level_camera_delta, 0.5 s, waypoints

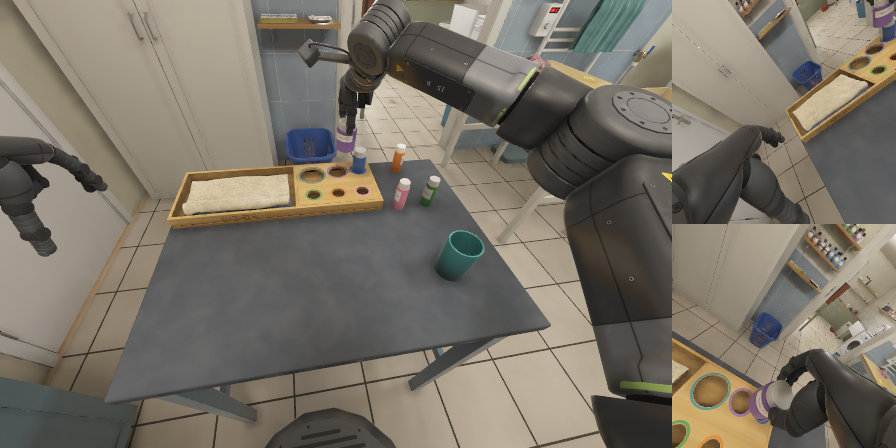R 36 264 556, -1 100 10, -12 -10 99, 34, tips 16 21 124, 24 70 125, 7 70 126, -11 43 56, -22 42 51. L -352 246 235, 0 100 0, 16 0 -99, 96, tips 15 12 123, 23 -105 124, 6 -106 126, -10 -40 66, -21 -39 60. Base. Head -9 37. Camera 448, 2 74 67, 100 -3 0

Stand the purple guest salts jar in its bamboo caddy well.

R482548517501500500485t501517496i499492498m500492497r500500500l500500500 L500500500t500500500i500499501m500500500r500500500l500500500 B500500500
